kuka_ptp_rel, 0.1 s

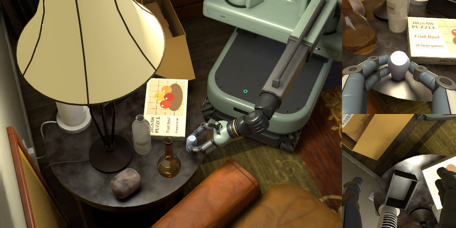R joints 27 115 173 -1 -115 -117, 521 -422 789, 0 0 -100, 0 100 0, 126, tips 0 -75 146, 12 74 147, -12 74 147. L joints -3 89 217 53 -69 14, 754 -57 633, 31 -76 -58, -93 -38 0, 28, tips 0 22 145, 12 -23 146, -12 -22 146. Torso joints 270. Camera 1704 341 2279, -51 -26 -82, -44 90 -1

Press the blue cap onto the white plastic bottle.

L: PTP_REL {A1 -0.33, A2 1.18, A3 -0.4, A4 -0.64, A5 0.14, A6 1.70}
L: GRIP(12.9)
